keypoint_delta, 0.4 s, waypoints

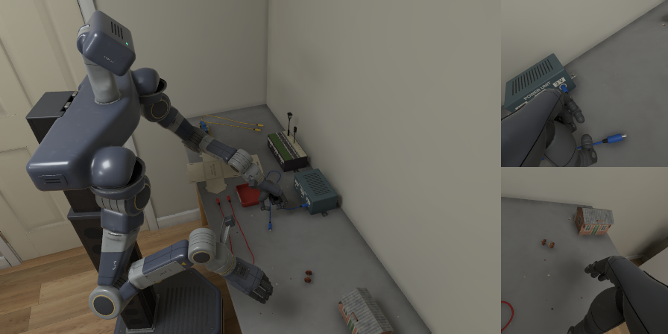R -13 895 542, 1 96 28, 93 9 -36, 96, tips 15 -12 123, 21 106 124, 4 106 125, -13 107 122, -28 104 102. L 72 967 878, 1 97 -25, -99 -3 -15, 10, tips 17 -29 106, 17 -65 108, 7 -43 74, -10 -40 66, -21 -39 59. Base. Camera 1020, -1 65 76, 100 1 0

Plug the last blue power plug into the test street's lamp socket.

R500500500t500500500i500500500r500500500 L493518498500500503492499493t500501500i500500500m500500500r500500500l501500500
